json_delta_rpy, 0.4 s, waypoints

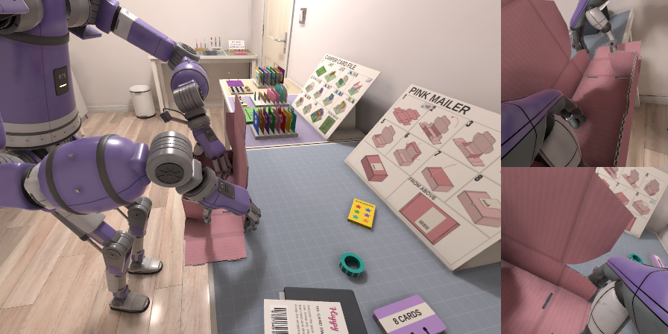R 521 -276 818, -11 16 -98, 99 14 -8, 77, tips 15 0 124, 21 93 125, 4 93 125, -13 94 121. L 437 -83 803, -16 -1 -99, -81 57 13, 76, tips 15 -1 124, 21 -93 125, 4 -90 124, -12 -94 122. Base. Camera 566 -644 1214, 0 83 -56, 100 2 3

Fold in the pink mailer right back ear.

{"right": {"position": {"x": -38.3, "y": 15.2, "z": -0.8}, "rotation": {"roll": 1.9, "pitch": -4.2, "yaw": -0.6}, "thumb": {"thumb_x": -0.2, "thumb_y": 0.2, "thumb_z": 0.0}, "index": {"index_x": -0.7, "index_y": 0.5, "index_z": -0.1}, "middle": {"middle_x": 0.0, "middle_y": -0.4, "middle_z": 0.0}, "ring": {"ring_x": 0.0, "ring_y": 0.7, "ring_z": 0.0}}, "left": {"position": {"x": -4.0, "y": 0.4, "z": -13.9}, "rotation": {"roll": 0.9, "pitch": 2.7, "yaw": -0.4}, "grip": 0.92, "thumb": {"thumb_x": 0.0, "thumb_y": 0.1, "thumb_z": 0.0}, "index": {"index_x": 0.0, "index_y": 0.2, "index_z": 0.0}, "middle": {"middle_x": 1.0, "middle_y": -24.0, "middle_z": 0.0}, "ring": {"ring_x": 0.0, "ring_y": 0.4, "ring_z": 0.1}}, "base": {"forward": 0.1, "left": -0.1, "turn_left": 0.0}}
